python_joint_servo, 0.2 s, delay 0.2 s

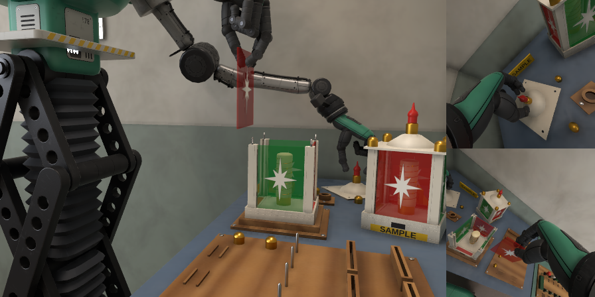R joints 43 35 -65 131 16 -99 72, 377 -39 1098, 6 1 -100, 100 0 6, 0, tips 15 39 124, 23 52 125, 6 52 125, -10 43 56, -22 42 50. L joints 24 20 -2 56 34 -47 -25, 564 355 865, -1 1 -100, -99 16 1, 34, tips 15 -22 124, 24 -71 125, 6 -72 125, -10 -40 66, -22 -39 60. Torso joints 450. Base. Camera 523 -604 1028, -31 94 -13, 95 31 0
right.servo_j([0.747, 0.605, -1.143, 2.286, 0.281, -1.728, 1.262])
right.gripper.move(0.000)
right.move_thumb(0.015, 0.039, 0.124)
right.move_index(0.023, 0.052, 0.125)
right.move_middle(0.006, 0.052, 0.125)
right.move_ring(-0.010, 0.043, 0.056)
right.move_little(-0.022, 0.042, 0.050)
left.servo_j([0.426, 0.356, -0.041, 0.976, 0.600, -0.825, -0.443])
left.gripper.move(0.034)
left.move_thumb(0.015, -0.022, 0.124)
left.move_index(0.024, -0.071, 0.125)
left.move_middle(0.006, -0.072, 0.125)
left.move_ring(-0.010, -0.040, 0.066)
left.move_little(-0.022, -0.039, 0.060)
torso.move(0.450)
base.move(0.000, 0.000, 0.000)

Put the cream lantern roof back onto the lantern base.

right.servo_j([0.784, 0.299, -1.252, 2.086, 0.165, -1.815, 1.312])
right.move_thumb(0.016, 0.054, 0.118)
right.move_index(0.022, 0.044, 0.122)
right.move_middle(0.005, 0.044, 0.122)
left.servo_j([0.461, 0.337, -0.048, 0.859, 0.626, -0.753, -0.503])
left.move_thumb(0.015, -0.023, 0.124)
left.move_index(0.024, -0.070, 0.125)
left.move_middle(0.006, -0.071, 0.125)
left.move_ring(-0.011, -0.040, 0.066)
left.move_little(-0.021, -0.039, 0.060)
